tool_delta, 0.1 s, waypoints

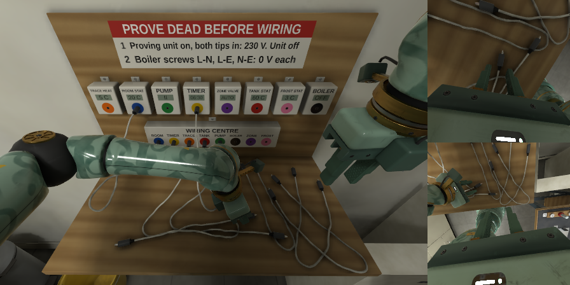R 205 227 195, -2 99 14, 100 1 8, 32. L 74 456 262, 33 94 7, 26 -2 -97, 33. Base. Head 0 39. Camera 592, 0 63 78, 100 0 0

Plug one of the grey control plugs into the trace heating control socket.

R500499500 L503501500500506499500 B500500500 E501500
